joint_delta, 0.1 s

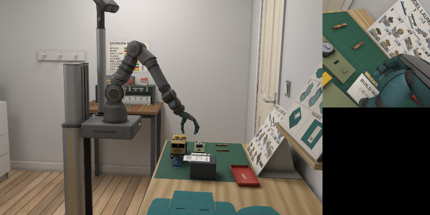R joints -6 20 -26 126 -85 -19 74, 472 -87 122, 1 0 -100, 100 2 1, 47, tips 13 10 104, 18 70 105, 3 70 105. Torso joints 585. Base. Camera 529 -1930 566, -11 98 -17, 99 11 1

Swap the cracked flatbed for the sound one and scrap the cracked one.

R433537542473632567464501t500499500i500499500m500500501 B500500500
